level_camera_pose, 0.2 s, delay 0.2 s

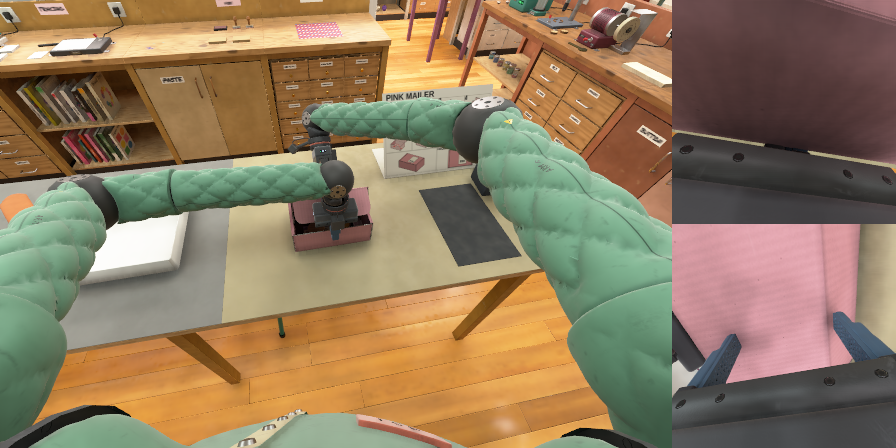R -31 621 655, 13 73 -67, -15 68 72, 108. L -1 651 494, 0 100 0, 98 0 18, 0. Base. Head 2 50. Camera 750, 0 77 63, 100 0 0
R492655414513573433485568572108 L500663374500600500598500518000 B500500500 E500500

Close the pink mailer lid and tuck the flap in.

R493658411513576436484565574110 L498660380501600496598500518000
